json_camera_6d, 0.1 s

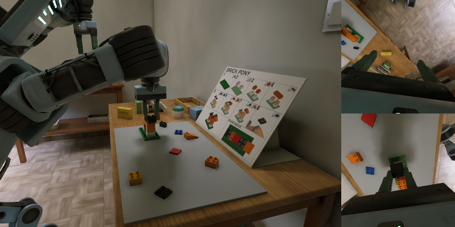R -76 13 802, -1 96 29, -95 9 -31, 31. L -368 -276 928, 0 95 30, -77 -19 61, 110. Base. Camera 347, 0 -95 -30
{"right": {"position": [-0.076, 0.013, 0.802], "rotation": [0.320, 0.279, -0.905, -0.947, 0.089, -0.308], "gripper": 0.031}, "left": {"position": [-0.368, -0.276, 0.928], "rotation": [-0.639, 0.232, -0.734, -0.770, -0.188, 0.610], "gripper": 0.110}, "base": [0.000, 0.000, 0.000]}

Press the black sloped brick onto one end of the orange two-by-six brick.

{"right": {"position": [-0.075, 0.018, 0.801], "rotation": [0.321, 0.279, -0.905, -0.947, 0.090, -0.308], "gripper": 0.020}, "left": {"position": [-0.368, -0.276, 0.928], "rotation": [-0.639, 0.232, -0.734, -0.770, -0.189, 0.610], "gripper": 0.110}, "base": [0.000, 0.000, 0.000]}
